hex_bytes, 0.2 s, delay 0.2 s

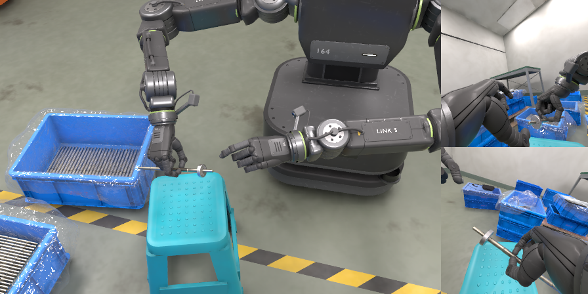R -129 694 659, 38 91 -18, -41 -1 -91, 0, tips 14 30 90, 16 46 91, 5 37 52, -8 36 47, -18 35 42. L -8 616 625, -80 57 19, 57 63 53, 41, tips 13 -2 99, 13 -76 99, 5 -36 63, -9 -34 55, -18 -33 50. Camera 1061, -4 68 73, 100 5 0

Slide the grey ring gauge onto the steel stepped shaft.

7C98279888026F97FAFFF80080080080080080080080080080080080080080080081C85E70A8938888077C3800800800800800800800800800800800800800800800
